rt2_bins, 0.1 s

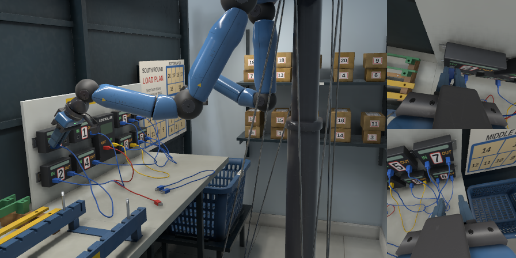R 499 -304 251, 71 0 -71, -1 -100 0, 34. L 663 391 228, 64 -1 -77, -1 -100 0, 16. Base. Camera -188 1411 495, 33 -93 -19, -94 -33 -3

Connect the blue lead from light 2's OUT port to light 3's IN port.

0 128 128 128 128 128 128 163 128 128 128 128 128 128 255 129 128 128
